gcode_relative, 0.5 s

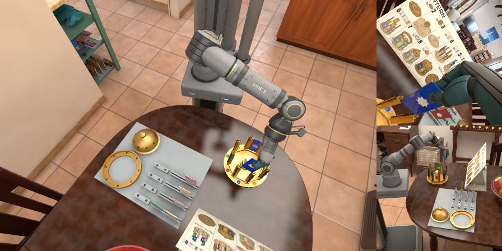R 499 257 241, 6 -17 -98, 97 -20 9, 0, tips 13 34 105, 17 45 106, 3 45 106. Base. Camera 776 93 918, -48 -13 -87, -22 97 -2

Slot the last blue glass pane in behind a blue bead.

G91 G1 X1.7 Y4.2 Z-4.9 A0.0 B0.0 C0.0 S0.4
